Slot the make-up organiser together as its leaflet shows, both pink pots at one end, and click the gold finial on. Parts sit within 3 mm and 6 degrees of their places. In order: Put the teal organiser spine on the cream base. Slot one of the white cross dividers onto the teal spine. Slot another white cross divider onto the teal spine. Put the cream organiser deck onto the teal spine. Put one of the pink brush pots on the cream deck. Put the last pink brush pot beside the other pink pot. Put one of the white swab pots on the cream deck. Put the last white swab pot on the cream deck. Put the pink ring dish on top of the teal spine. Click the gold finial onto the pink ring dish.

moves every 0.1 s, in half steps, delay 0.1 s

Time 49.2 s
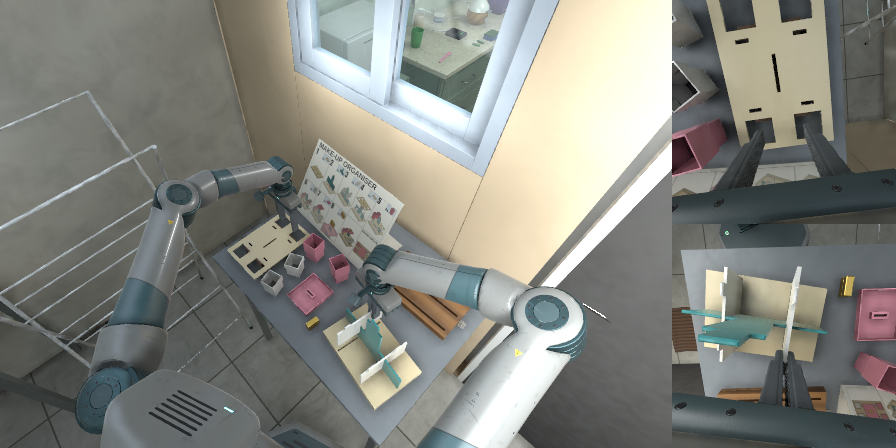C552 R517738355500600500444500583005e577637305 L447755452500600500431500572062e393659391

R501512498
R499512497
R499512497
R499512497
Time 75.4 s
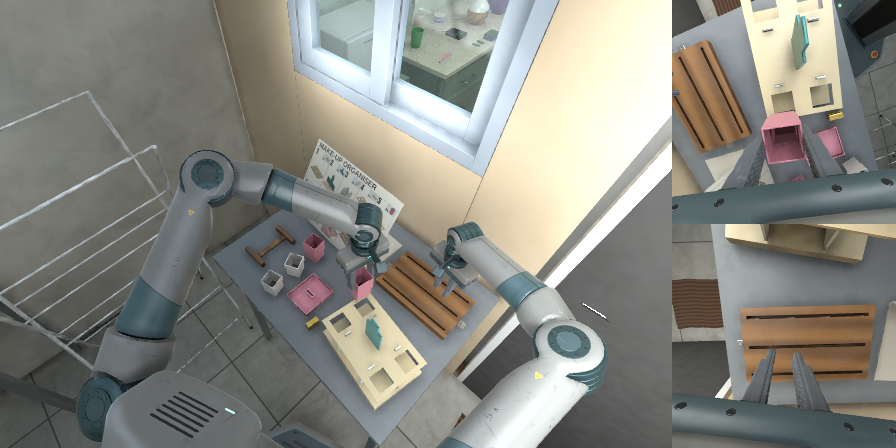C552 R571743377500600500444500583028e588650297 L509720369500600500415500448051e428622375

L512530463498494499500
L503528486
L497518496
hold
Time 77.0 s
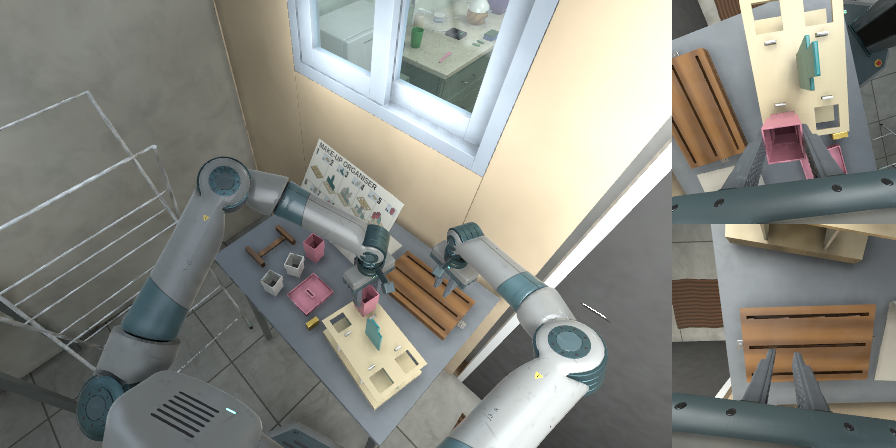C552 R571743377500600500444500583028e588650297 L512729363500600500417500445051e435625374

L496510498
L496510498
L498512499
L498512499
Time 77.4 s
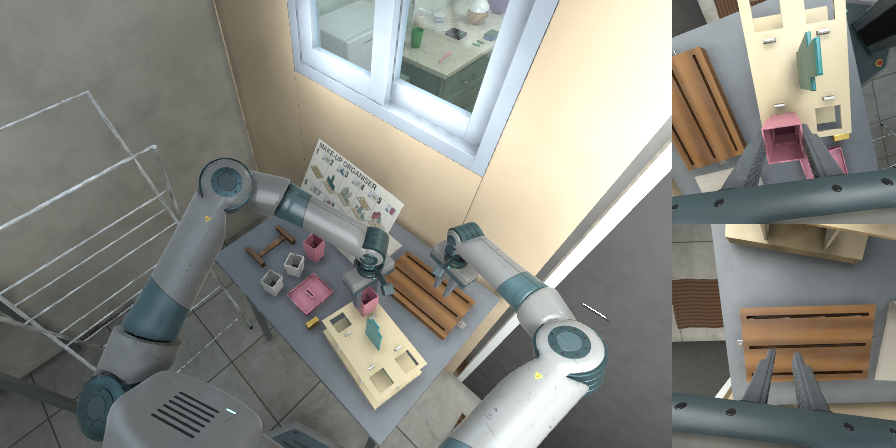C552 R571743377500600500444500583028e588650296 L512731363500600500417500445051e436626374

L498512499
L496512498
L496512498
L496512498
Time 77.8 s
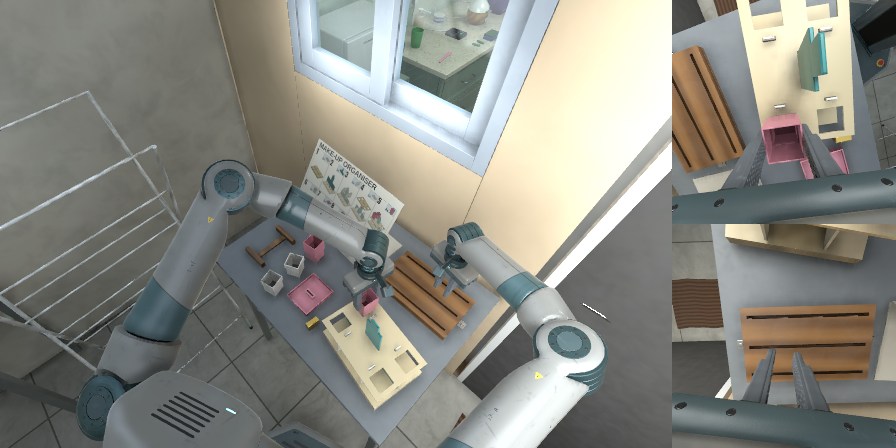C552 R571743377500600500444500583028e588650296 L512734363500600500417500445051e436627374

L496512498
L496512498
L498512499
L498512499
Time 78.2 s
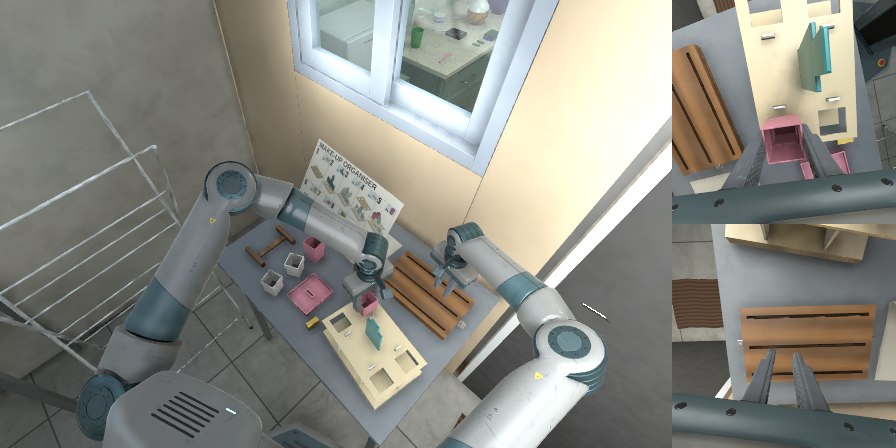C552 R571743377500600500444500583028e588650296 L512736363500600500417500445051e437629375

L498512499
L496512498
hold
hold
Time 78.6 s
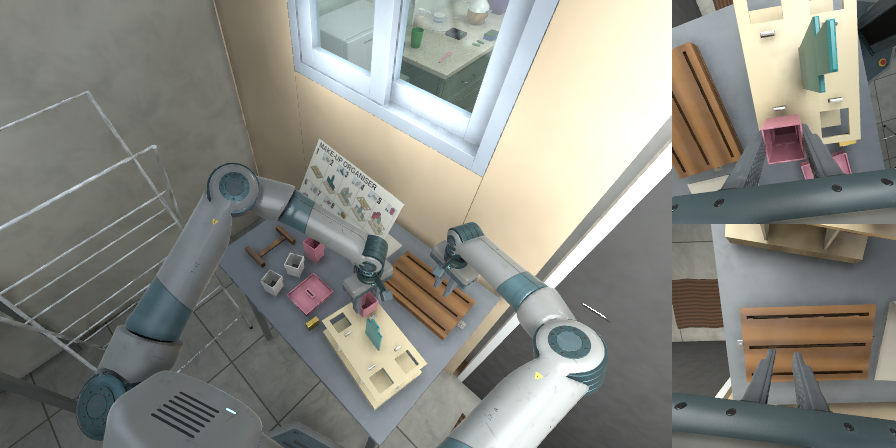C552 R571743377500600500444500583028e588650296 L512739363500600500417500445051e437630375

L496498498
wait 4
L498498499
L498498499500500500517
hold
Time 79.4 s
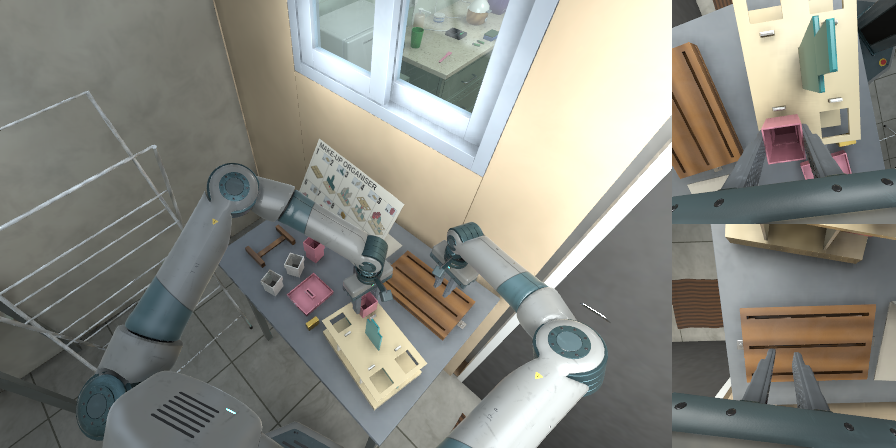C552 R571743377500600500444500583028e588650297 L512739363500600500417500445053e437630375

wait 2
L496496498
L496482498
L496464498
L498436499
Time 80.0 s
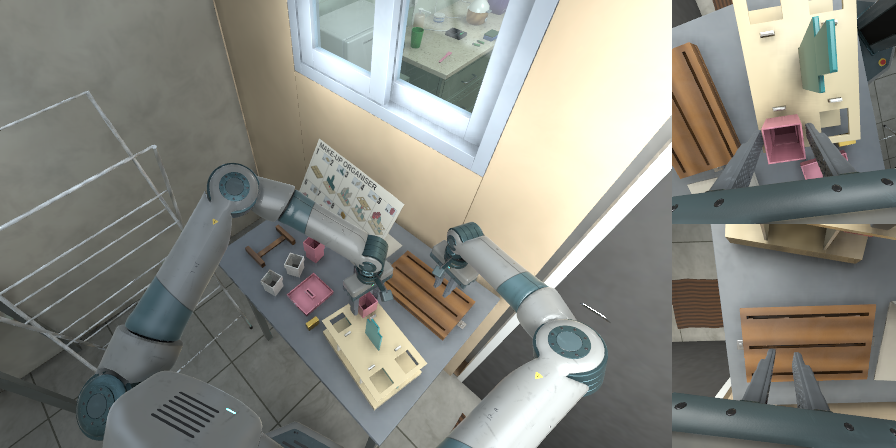C552 R571743377500600500444500583028e588650296 L512738363500600500417499445068e437630375

L495418502500502500500
L487418516500516500500
L473436536500532500500
L452460570500550500500e437506527
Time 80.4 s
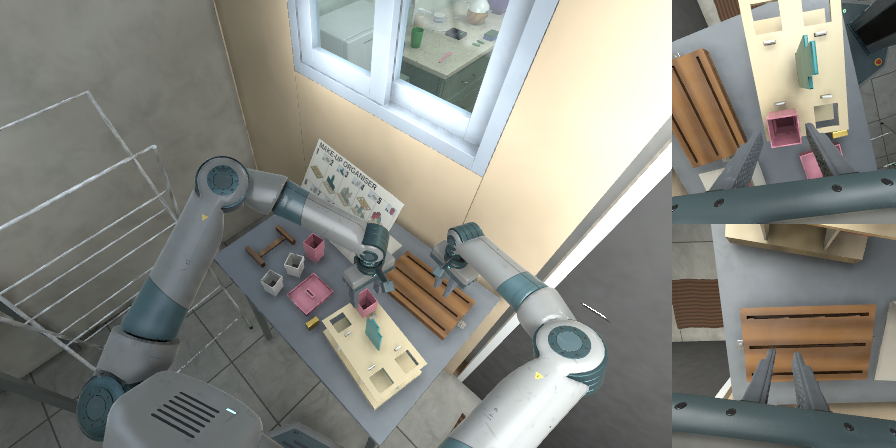C552 R571743377500600500444500583028e589650296 L511726364500600500415500447068e433624374

L433478598500560500500e421522536
L419498616500564500500e414538542
L414514622500562500500e414550542
L414526622500560500500e420556538
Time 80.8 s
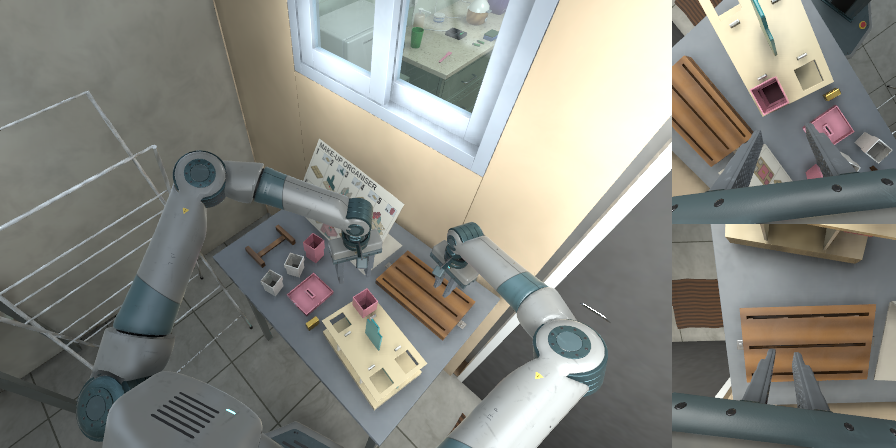C552 R571743377500600500444500583028e588650297 L502721379500600500402500478068e420627380

L416532621502560501500e427558533
L416538621502560501500e432560528
L417542620502560501500e443562525
L419546616502560501500e453562521
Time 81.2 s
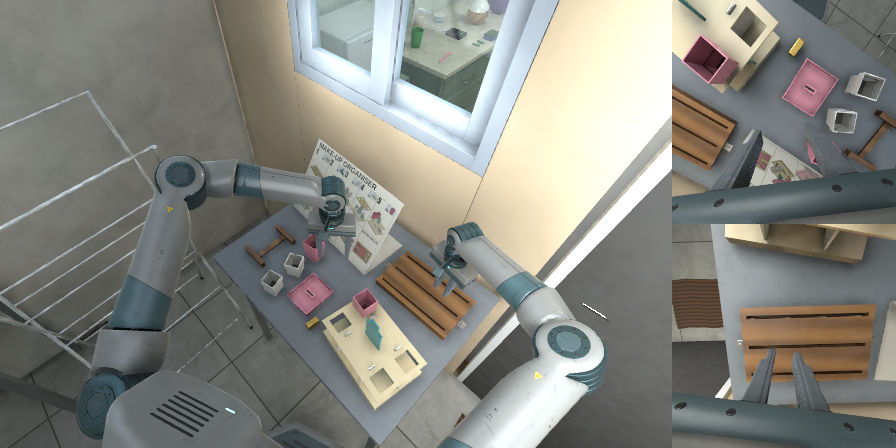C552 R571743377500600500444500583028e589650296 L487726401500600499401500515068e406636386

L426550606502558501500e462560517
L441548587503552499500
L455542562503544499500
L473532536503532499500
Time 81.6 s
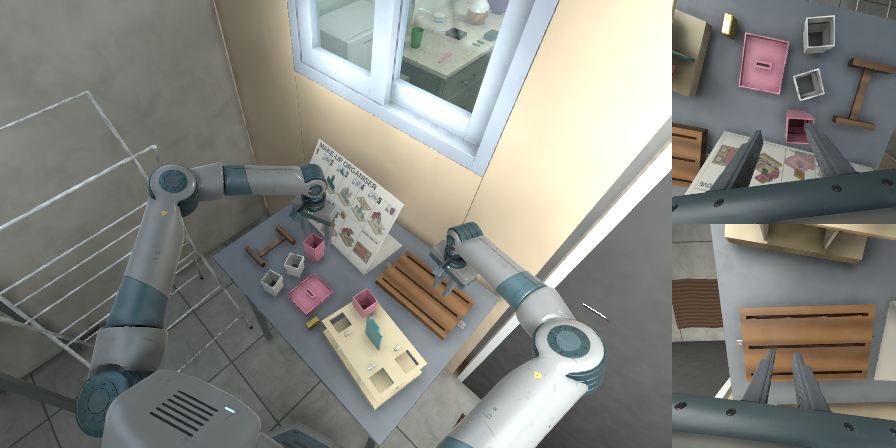C552 R570743377500600500444500583028e589650296 L474735421500600499412501548068e397646389

L487524516502522501500
hold
hold
L498500499
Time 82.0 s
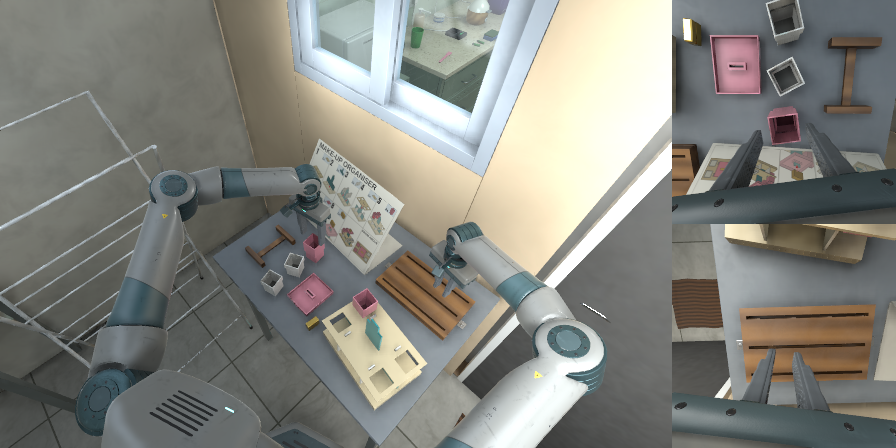C552 R570743377500600500444500583028e589650296 L471740425500600500421500561068e396651390

hold
hold
L498516499
L498536499
L499556497
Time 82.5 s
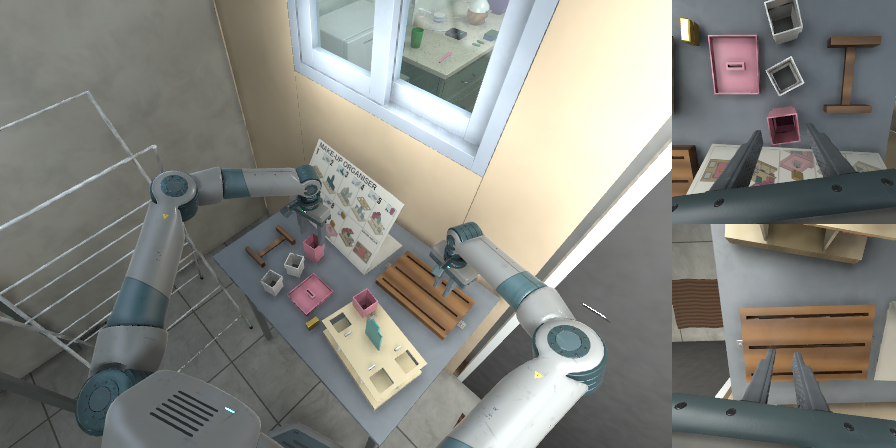C552 R570743377500600500444500583028e589650296 L471741426500600500421500562068e396651390

L499564497e516534504
L499556497e516532504
L498538499
L499518497
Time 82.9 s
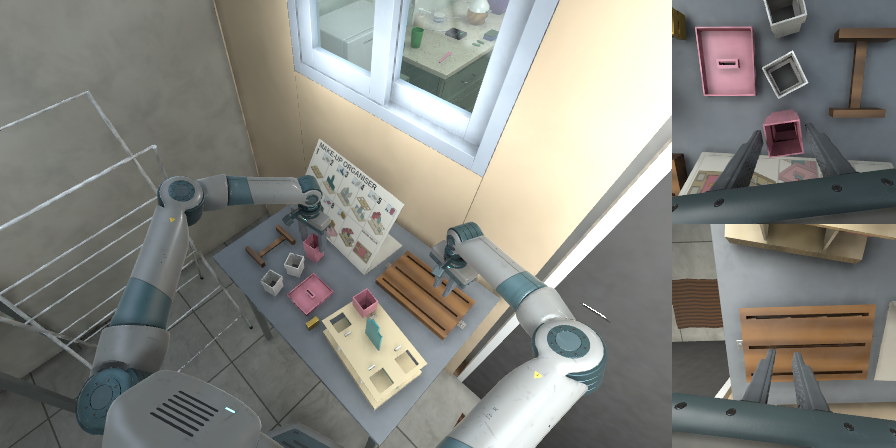C552 R570743377500600500444500583028e589650296 L471752426500600500421500561068e397656391

hold
hold
L499498497500500500460
L498498499500500500460
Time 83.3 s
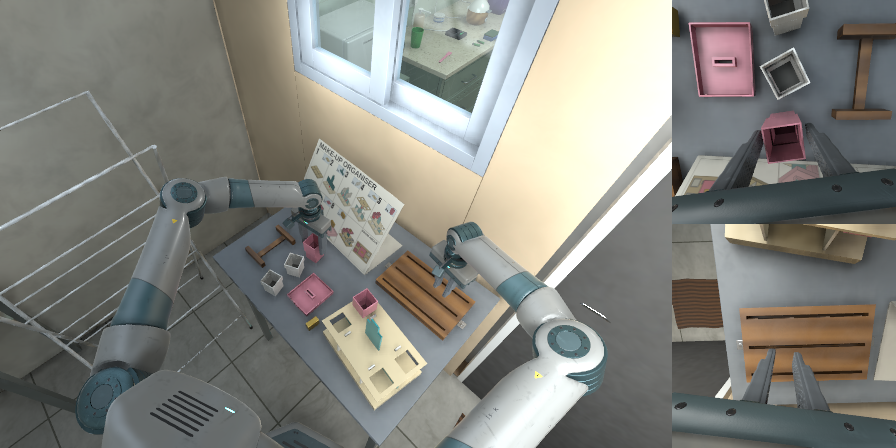C552 R570743377500600500444500583028e589650296 L471754426500600500421500562068e398658391

L498498499500500500460
L499498497500500500490
L499498497500500500490
L499498497500500500490
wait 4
L499482497
L500462496
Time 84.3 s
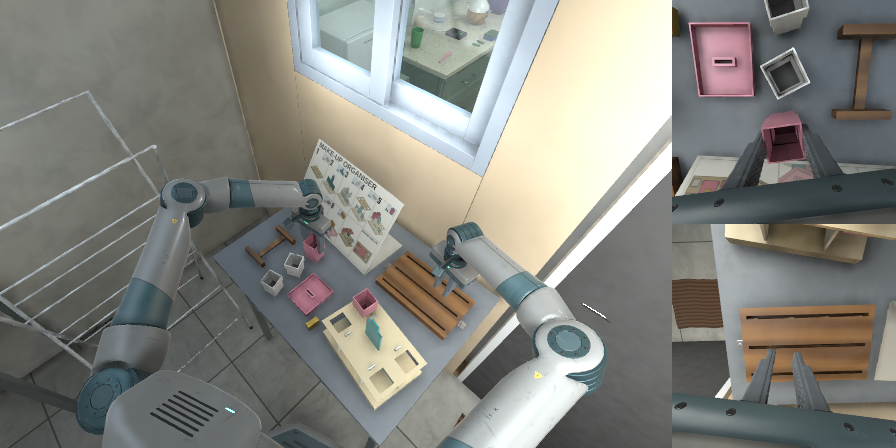C552 R570743377500600500444500583028e589650296 L471754426500600500421500561051e398658391

L503428486501502498500
L505400471500506500500e491446491
L510382458500508500500e495432488
L515384443500510500500e500432487
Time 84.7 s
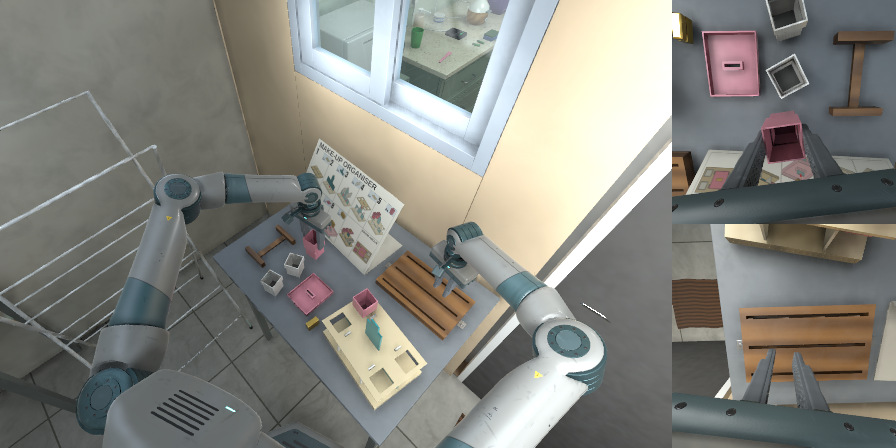C552 R570743377500600500444500583028e589650296 L471744424500600500422500563051e396652390

L523406420499510502500e505442487
L532428397499512502500e511452488
L538448376497514501500e520458488
L542458362498514499500
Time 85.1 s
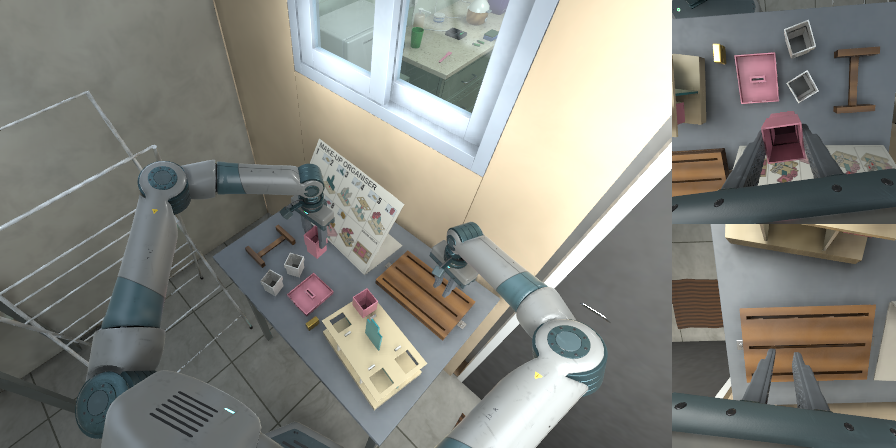C552 R570743377500600500444500583028e589650296 L475727411500600501426499567051e395640388

L542464353498514499500
L544468350498516499500
L545474348497516501500e557464484
L545482348497516501500
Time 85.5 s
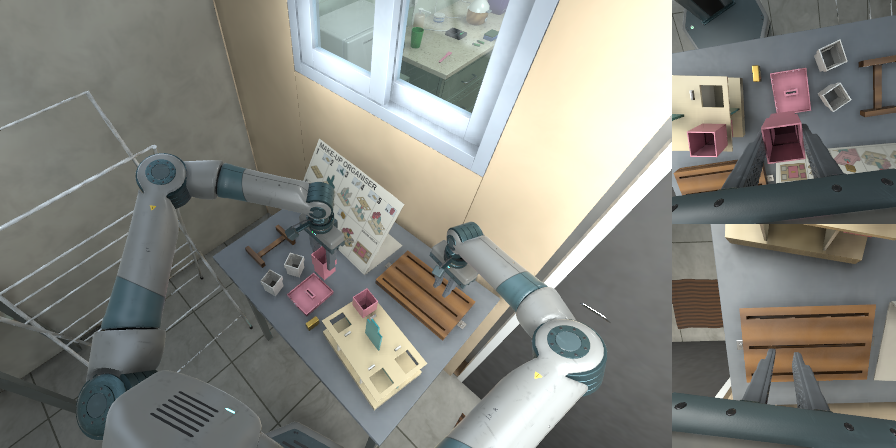C552 R570743377500600500444500583028e589650296 L483720387500600501432500574051e399633385

L542494353497516501500
L538504367498516499500
L531518395498514499500
L523528424498512499500
